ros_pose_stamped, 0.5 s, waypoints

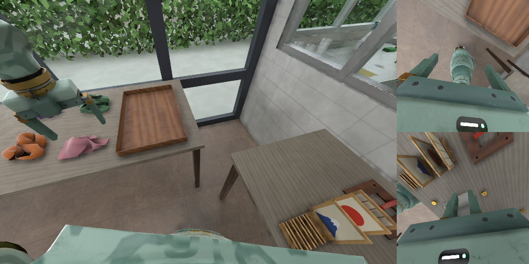R 160 -609 1034, 0 -1 -100, 6 -100 1, 24. L 349 364 1137, 0 0 -100, 57 -82 0, 110. Base. Camera 128 6 1413, 64 5 -77, 8 -100 0
right_pose: {position: {x: 0.1602, y: -0.6093, z: 1.0342}, orientation: {x: 0.999, y: 0.032, z: -0.001, w: 0.006}}
right_gripper: {position: 0.0238}
left_pose: {position: {x: 0.3486, y: 0.3643, z: 1.1366}, orientation: {x: 0.954, y: 0.299, z: -0.001, w: 0.001}}
left_gripper: {position: 0.1100}
base: {forward: 0.0000, left: 0.0000, turn_left: 0.000}

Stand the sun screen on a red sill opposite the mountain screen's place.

right_pose: {position: {x: 0.2410, y: -0.5282, z: 0.9960}, orientation: {x: 0.985, y: 0.175, z: -0.001, w: 0.003}}
left_pose: {position: {x: 0.3488, y: 0.3642, z: 1.1366}, orientation: {x: 0.954, y: 0.299, z: -0.001, w: 0.001}}
base: {forward: -0.0001, left: 0.0000, turn_left: 0.000}
